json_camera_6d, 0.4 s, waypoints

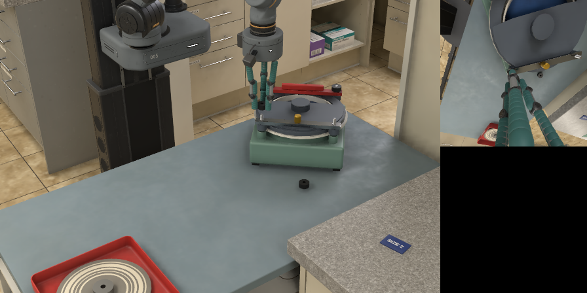R 110 -114 1710, 2 85 53, 95 -19 25, 26. Base. Camera 993, -3 -85 -53
{"arm": {"position": [0.110, -0.114, 1.710], "rotation": [-0.313, -0.501, 0.807, 0.950, -0.187, 0.252], "gripper": 0.026}, "base": [0.000, 0.000, 0.000]}

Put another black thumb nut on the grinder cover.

{"arm": {"position": [0.110, -0.098, 1.721], "rotation": [-0.312, -0.500, 0.808, 0.950, -0.189, 0.250], "gripper": 0.021}, "base": [0.000, 0.000, 0.000]}
